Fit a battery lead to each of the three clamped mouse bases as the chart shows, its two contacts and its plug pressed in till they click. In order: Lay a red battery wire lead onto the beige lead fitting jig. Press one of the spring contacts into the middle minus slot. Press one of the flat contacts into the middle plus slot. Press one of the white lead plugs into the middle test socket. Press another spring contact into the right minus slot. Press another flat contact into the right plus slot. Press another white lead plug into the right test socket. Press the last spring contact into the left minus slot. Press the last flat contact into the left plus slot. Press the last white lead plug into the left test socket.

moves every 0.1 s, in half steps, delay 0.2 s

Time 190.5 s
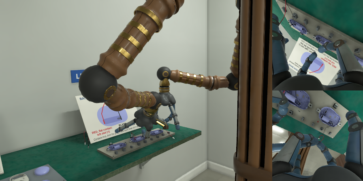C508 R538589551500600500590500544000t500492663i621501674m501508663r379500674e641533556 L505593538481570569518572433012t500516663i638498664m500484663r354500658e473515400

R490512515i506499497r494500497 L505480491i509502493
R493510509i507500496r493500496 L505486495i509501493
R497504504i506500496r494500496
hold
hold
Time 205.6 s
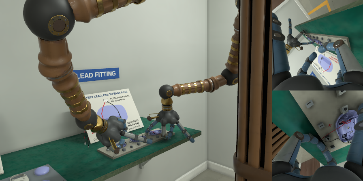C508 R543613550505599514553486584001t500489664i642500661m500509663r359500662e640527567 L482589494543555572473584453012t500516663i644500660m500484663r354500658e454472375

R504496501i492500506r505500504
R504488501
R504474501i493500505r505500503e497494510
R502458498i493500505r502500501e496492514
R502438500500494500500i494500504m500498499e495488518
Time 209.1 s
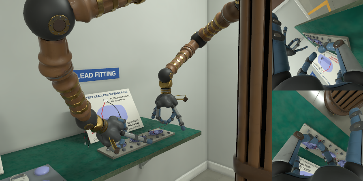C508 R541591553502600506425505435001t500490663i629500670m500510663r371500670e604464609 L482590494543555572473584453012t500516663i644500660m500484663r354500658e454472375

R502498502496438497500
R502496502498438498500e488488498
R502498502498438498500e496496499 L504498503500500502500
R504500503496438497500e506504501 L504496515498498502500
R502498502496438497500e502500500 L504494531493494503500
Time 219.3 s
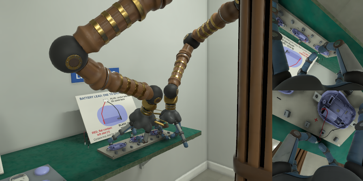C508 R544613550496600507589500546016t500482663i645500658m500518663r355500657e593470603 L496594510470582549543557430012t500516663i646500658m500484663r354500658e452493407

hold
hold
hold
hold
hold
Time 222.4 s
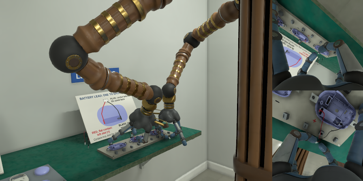C508 R544613551499600502591500542015t500483663i646500658m500517663r355500657e593468604 L496594510470582549543557430012t500516663i646500658m500484663r354500658e452493407

Rt500505500m500495500
Rt500505500m500495500
Rt500505500m500495500
Rt500501498i499500501m500497497r501500501
Rt500501497i495500504m500497496r503500503
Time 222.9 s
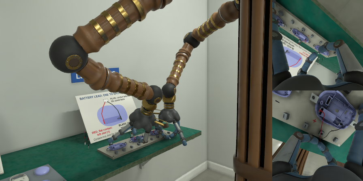C508 R544612551499600502591500542002t500490664i646500658m500511664r355500657e593468604 L496594510470582549543557430012t500516663i646500658m500484663r354500658e452493407

Rt500503497i494500505m500495496r504500504
Ri494500505m500495498r506500505
Rt500504499i494500505r508500506
Ri494500505r508500506
R502500498i493500505r506500505
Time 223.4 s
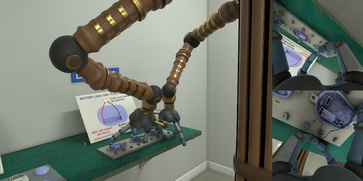C508 R544612551499600502591500542001t500490664i641500661m500510664r361500663e593468604 L496594510470582549543557430012t500516663i646500658m500484663r354500658e452493407

R502498498i492500506r505500504
R502496498
R502492498 L510494503
R504486499i493500505 L519486509
R500472502498500500500 L533480523
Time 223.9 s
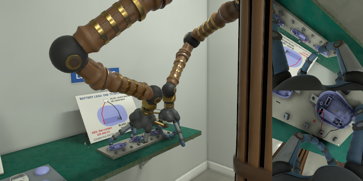C508 R544611551499600502591500542001t500490664i638500664m500511664r368500668e593468605 L496593510470582549543557430012t500516663i646500658m500484663r354500658e453493407

R491452509498504500500 L545476539500498500500e512528544
R484442514498506498500 L550478548e516534555
R484444514498506498500 L545486551500500500500e520534554
R486454510498504500500 L534494545e518528543
R491468509498502500500 L522498530
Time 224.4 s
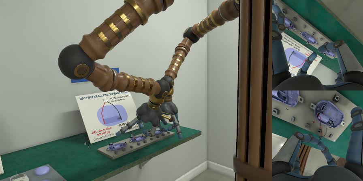C508 R541599553500600501592500539001t500490664i632500668m500511664r368500668e593458607 L507588521470582548544557430012t500516663i646500658m500484663r354500658e456500418

R495482503 L512498514
L505498505
hold
L502498498
hold
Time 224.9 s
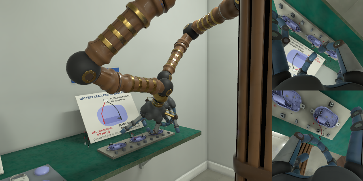C508 R539595554500600500593500538001t500490664i632500668m500511664r368500668e594454608 L510588525470582548544557430012t500516663i646500658m500484663r354500658e459503422

R502498498 L502500500
L501504504
L501508508
L502512512
L502516516
L500516516
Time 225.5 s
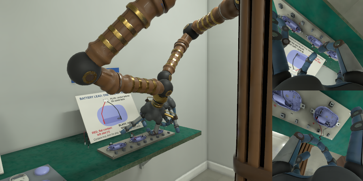C508 R539595554500600500593500538001t500490664i632500668m500511664r368500668e594454608 L509590527470582548544557430012t500516663i646500658m500484663r354500658e459504423

L500516516
L502516516
L502516514
L501514508
L499512504
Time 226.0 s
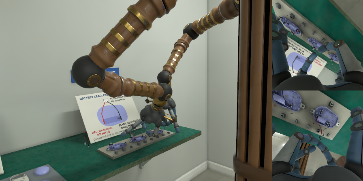C508 R539595554500600500593500538001t500490664i632500668m500511664r368500668e593454608 L509595532470582548544557430012t500516663i646500658m500484663r354500658e462507426

L498514502
L500514502
Rm499494496 L500512502
L500510502
L500506502e498498512
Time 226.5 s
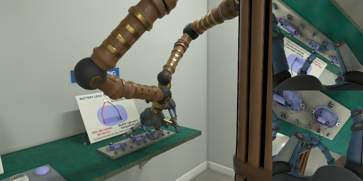C508 R539595554500600500593500538000t500491664i632500668m500511664r368500668e594454608 L509599533470582549544557431012t500516663i646500657m500484663r354500658e463508427

L502502502
hold
hold
hold
L503498494
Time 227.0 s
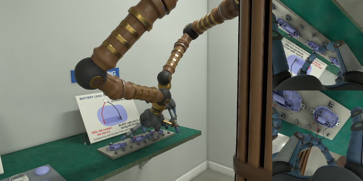C508 R539595554500600500593500538000t500490664i632500668m500510664r368500668e594454608 L508600534470582548544557430012t500516663i646500657m500484663r354500658e463508428

L504498486
L499494465
L490486446
L477470438
L473458439500502500500
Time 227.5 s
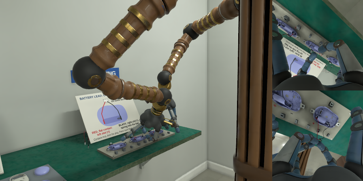C508 R539595554500600500593500538000t500490664i632500668m500510664r368500668e594454608 L508599527470582548544557430012t500516663i646500658m500484663r354500658e461506423

L476462454502514498500e453434461
R500500500500502500500 L484472469507528497500e450422470
R498500500500508500500 L491484478507530497500e463434464
R494498497500514500500 L493492481507526497500e496472431
R491498495500520500500 L495496481508526497500e528506391
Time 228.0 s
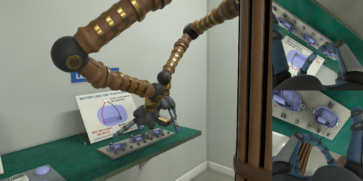C508 R539595554500600500594500535000t500490664i632500668m500510664r368500668e594454608 L502590516479580556533559426012t500516663i646500658m500484663r354500658e450490410

R485498492500528500500 L493496481510524497500e551522376
R479498493500536500500 L493498481510524499500e559522387
R477498495500540500500 L492498483510524499500e559518402
R477500495502540500500 L490500482514526500500e562514408
R479500495502538502500 L490500482516528500500e552504421
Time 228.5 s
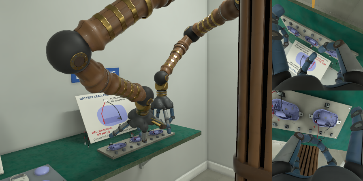C508 R533595552500600500600500507000t500490664i632500668m500510664r368500668e594460607 L500590511495576565516565426012t500516663i646500658m500484663r354500658e463493380

R481498495500536502500 L491500480516528500500e530490446
R486498498500528500500 L490500482514522500500e515488468
R492500499500518500500 L494498487512516502500e509492479
R494500501500514502500 L497498492510512501500e506496487
R494498501500516502500 L499500492508510501500e503496492
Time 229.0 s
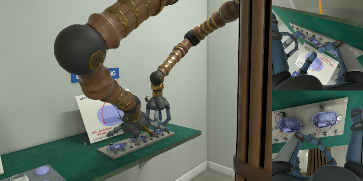C508 R528595551500600500597500477000t500490664i632500668m500510664r368500668e595465606 L498589507510566574499575433012t500516663i646500658m500484663r354500658e472493365

R494498501500516500500 L499500490508510501500e501494494
R494498499500514500500 L499500490508510501500e499494496
R494498497500514500500 L497500490506510501500e496494499
R496500499500514500500 L497500492508512501500e494492501
R494500501500516500500 L499498494508510501500e493494503
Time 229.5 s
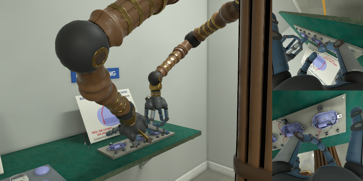C508 R526595552500600500593500463000t500490664i632500668m500510664r368500668e595468605 L497590504517561577492579439012t500516663i646500658m500484663r354500658e474491362

R492498503500520500500 L499498494506508501500e496496501
R493498503500522500500m501494496 L501498496506506503500e496498501
R493498503502522502500 L499500496506504503500e500500500
R492498503502520502500 L499502494504504503500e507504497
R492498503500522500500 L501498496506506501500e508506497
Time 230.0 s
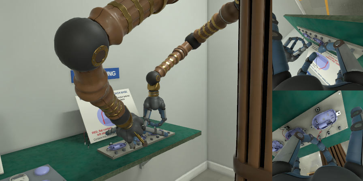C508 R523595552500600500584500446000t500490664i632500668m500510664r368500668e596470605 L496590503521557580487582445012t500516663i646500658m500484663r354500658e475491361

R487500506500536500500
R480500513500552500500
R479500517500560500500
R481500521500562500500
R484500524500562502500
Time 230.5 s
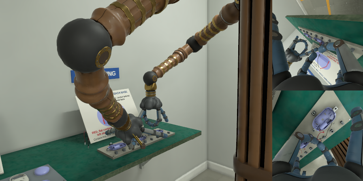C508 R518595555501600500556500417000t500490664i632500668m500510664r368500668e597476603 L496589502523555581485584447012t500516663i646500658m500484663r354500658e476491360

R488498527502562502500
R492500527502562500500
R496502530500562500500e515522494
R499502532500562502500
R501502535502560502500
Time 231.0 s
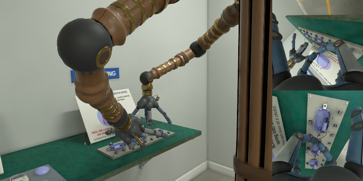C508 R514595563500600500498500400000t500490664i632500668m500510664r368500668e603484601 L496589502523555581485584447012t500516663i646500658m500484663r354500658e476491360

R505502535502560500500
R509502534502560502500
R516508531501558504500e531522494
R522512531503556505500
R521518523504542503500
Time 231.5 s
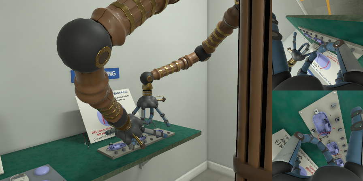C508 R515596572499600501443500418000t500490664i632500668m500510664r368500668e611491599 L496589502523555581485584447012t500516663i646500658m500484663r354500658e476491360

R514526512502524502500
R507524505502510502500
R504516501
R502508500 L502498498
R502502500500500500500
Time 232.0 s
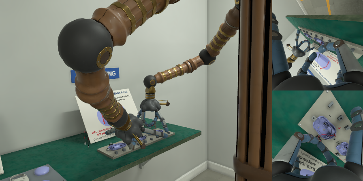C508 R518602576497600503426500433000t500490664i632500668m500510664r368500668e616496597 L496589502523555581485584447012t500516663i646500658m500484663r354500658e476492360

hold
hold
R502500500496500497500i499500501m501493494r501500500
R500502500493500493500t500504497i497500502r503500501
R498504500491500493500i495500503r504500502
R500504500493500493500t500505496i495500503m500494496r505500503
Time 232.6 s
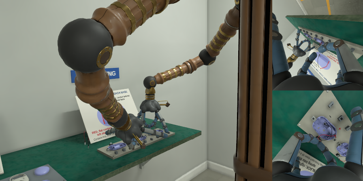C508 R518603576499600501426500433000t500490664i632500669m500510664r369500669e614496596 L496589502523555581485584447012t500516663i646500658m500484663r354500658e476491360

Ri495500503r504500503
R502498500498500500500
hold
hold
R504500499i499500501r502500501
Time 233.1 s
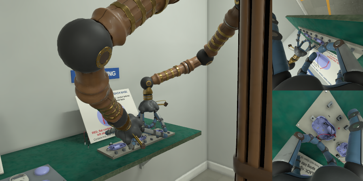C508 R517604576503600496426500433000t500490664i625500672m500510664r374500672e612496596 L496589502523555581485584447012t500516663i646500658m500484663r354500658e476491360

hold
R504500501
hold
hold
R502500500
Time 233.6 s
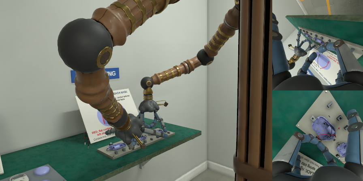C508 R518604576503600496426500433000t500490664i624500673m500510664r376500673e612496596 L496589502523555581485584447012t500516663i646500658m500484663r354500658e476491360

R502502500
R502504500
hold
R502500500
R502500500
hold
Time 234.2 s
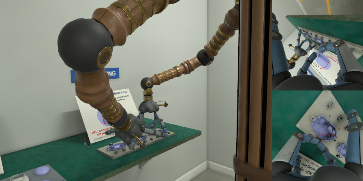C508 R518605576503600496426500433000t500490664i624500673m500510664r376500673e612497595 L496589502523555581485584447012t500516663i646500658m500484663r354500658e476491360

Rt500503497i502500499m500495496r498500499
Ri503500497r496500497
Ri504500497r495500497
Ri504500497r494500496
R502498502502500502500
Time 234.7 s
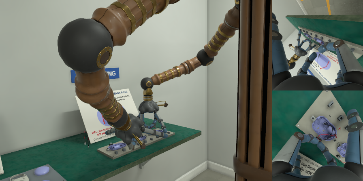C508 R518605576503600496426500433000t500490664i626500672m500510664r376500673e612497595 L496589502523555581485584447012t500516663i646500658m500484663r354500658e476491360

R500498502505500505500
R500500502507500505500t500504497r495500498
R500502502505500505500i499500501m500494496r497500499
R499504504503500505500t500505497i497500502r499500500
R501506504i496500502r500500499
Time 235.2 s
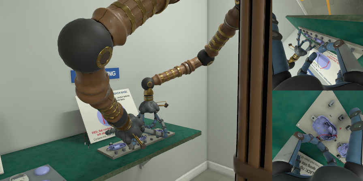C508 R517605576500600500426500433000t500490664i629500670m500510664r374500672e613497595 L496589502523555581485584447012t500516663i646500658m500484663r354500658e476491360

R502508502i496500502r500500499
R502510500
hold
hold
hold
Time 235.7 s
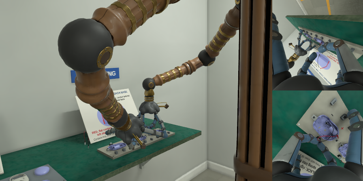C508 R517606577498600502426500433000t500491664i625500672m500511664r377500673e614498595 L496589502523555581485584447012t500516663i646500658m500484663r354500658e476492360

hold
hold
R504510501
R504512501
hold
hold
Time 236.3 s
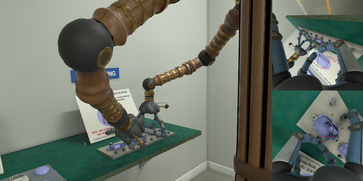C508 R517606577498600502426500433000t500491664i625500672m500511664r377500673e614498595 L496589502523555581485584447012t500516663i646500658m500484663r354500658e476492360

hold
hold
R502512500
hold
hold
R504508501498500498500
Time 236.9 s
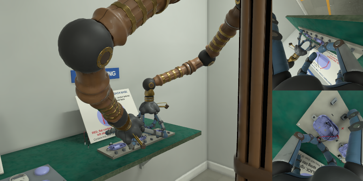C508 R517606577498600502426500433001t500491664i625500672m500511664r378500673e614498595 L496589502523555581485584447012t500516663i646500658m500484663r354500658e476492360

R504506501
R504502499e492494503
R504498499500500500500
R504496499
R504494499
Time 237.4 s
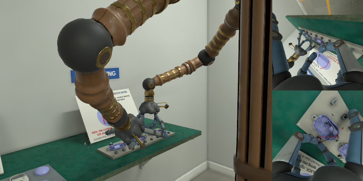C508 R517606577498600502426500433000t500491664i625500672m500511664r378500673e613497596 L496589502523555581485584447012t500516663i646500658m500484663r354500658e476491360

Rt500503497i501500500m500495496r497500499
Ri502500499m500494496r496500498
Rt500504496
Ri499500500m501493495r498500499
Rt500504497 L500500500
R502494498504500503500t500501498i504500498m501496496r496500498 L494502501496500501500e469484522
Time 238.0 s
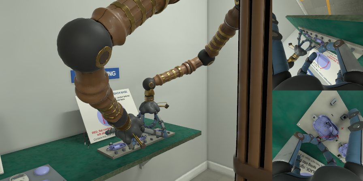C508 R517605577498600502426500433000t500491664i626500672m499511665r376500672e614497596 L496589502523555581485584447012t500516663i646500658m500484663r354500658e476491360

R504490499505500505500t500496498i514500491m501501497r489500493 L487500506492500503500e435462543
R504490499505500507500t500493499i519500487m501505498r481500487 L486496512492500501500e461482531
R504492499505500507500t500493500m501507500r483500487 L484496512492500501500
R507480495507500505500i508500493 L472496514486500502500e533536493
R509454493507500505500i503500497 L446496524473498504500e507530519
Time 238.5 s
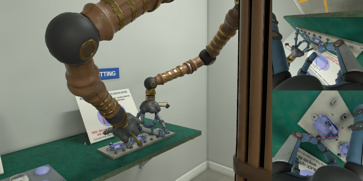C508 R517604577494600506426500433010t500485663i643500660m500514662r357500661e616497597 L492590504523560577485580442012t500516663i646500658m500484663r354500658e470489364

R511440492507500507500m500501500r495500496 L422498533465496507500
R513442484500502512500r495500496 L411500540458496508500
R519448470493506517500 L407500543456496508500
R525460455484512526500r497500497e581506502 L404498547454496509500e431490615
R531482438476518541500e607502500 L400496548452496511500e453516627
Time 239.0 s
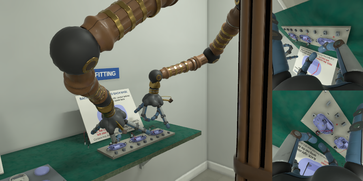C508 R520589572484598509424494435013t500484662i642500661m500517663r355500659e627494600 L471590512518582554483557419012t500516663i646500658m500484663r354500658e463492378

R537500425468520550500e622500494 L400496550452496511500e476538634
R540506423464518549500e615500487 L408496545454496511500e488540638
R537506427465516547500e604502479 L415498542456496512500e493530641
R535508424461514547500e602512465 L426514536462496511500e492514634
R536510418457514548500e605530445 L441538530470498510500
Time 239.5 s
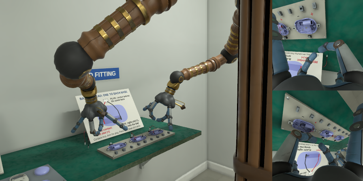C508 R527588553445583491427447457014t500484662i642500661m500517663r354500657e657495597 L443590523509599515484516403012t500516663i646500658m500484663r354500658e456499412

R533508426461512543500e591538434 L463544521481498507500
R527504443471506532500 L485534508
R515502466481502519500 L498520500
R506504485
R501502496498500502500 L502502498500502502500
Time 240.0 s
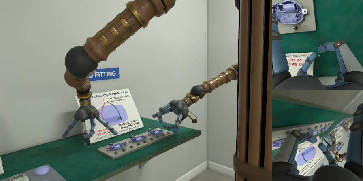C508 R533588537420555476447417483014t500484662i642500661m500517663r354500657e678504581 L433599527505600499485500401012t500516663i646500658m500484663r354500658e455499430

hold
L502500500
L502502500
L500508500
L496518499
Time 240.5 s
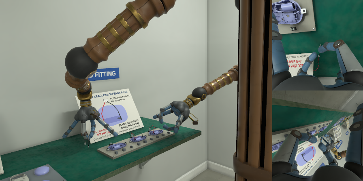C508 R532588536420555476448416484014t500484662i642500661m500517663r354500657e679504581 L433600527504600499484500401012t500516663i646500658m500484663r354500658e455499431

L492530499
L490536499
L490532501
L496524499
L500512500
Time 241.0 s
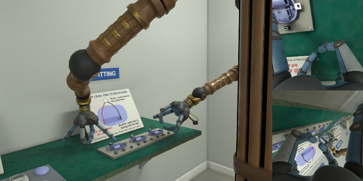C508 R532588536420555476448416484014t500484662i642500661m500517663r354500657e679504581 L431609528505600499484500401012t500516663i646500658m500484663r354500658e457502435

L500504498
hold
hold
L502498498
hold
